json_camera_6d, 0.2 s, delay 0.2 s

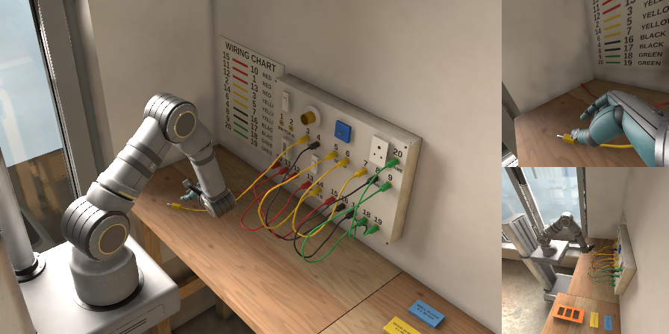R -180 78 1526, -74 30 60, 40 -52 75, 10, tips 13 23 104, 13 56 105, 6 36 62. Base. Camera 993, 0 -82 -57
{"arm": {"position": [-0.180, 0.078, 1.526], "rotation": [-0.540, -0.798, -0.269, 0.397, -0.523, 0.754], "gripper": 0.010, "thumb": [0.013, 0.023, 0.104], "index": [0.013, 0.056, 0.105], "middle": [0.006, 0.036, 0.062]}, "base": [0.000, 0.000, 0.000]}

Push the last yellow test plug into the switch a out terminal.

{"arm": {"position": [-0.203, 0.108, 1.562], "rotation": [-0.548, -0.787, -0.284, 0.365, -0.531, 0.765], "gripper": 0.010, "thumb": [0.013, 0.023, 0.104], "index": [0.012, 0.056, 0.105], "middle": [0.006, 0.036, 0.062]}, "base": [0.000, 0.000, 0.000]}
